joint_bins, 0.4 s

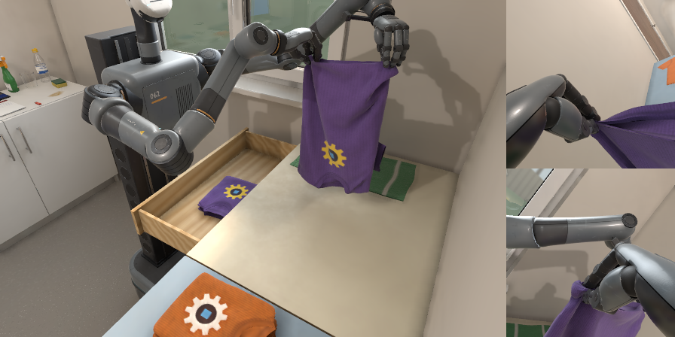R joints 77 20 -41 108 52 -53 31, 484 244 619, 23 60 -77, 29 71 64, 0, tips 14 38 123, 24 50 125, 6 52 125, -13 47 121. L joints 73 62 -21 71 101 -72 -22, 703 267 638, 32 -35 -88, -60 64 -48, 0, tips 15 -40 124, 24 -51 125, 6 -51 124, -13 -47 121. Torso joints 603. Base. Camera 957 -645 911, -51 65 -57, 80 61 -2

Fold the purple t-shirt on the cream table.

133 116 121 115 122 134 128 0 128 128 128 128 128 128 128 128 128 128 128 128 125 134 129 119 137 124 115 0 128 128 128 128 128 128 128 128 128 128 128 128 129 128 128 128
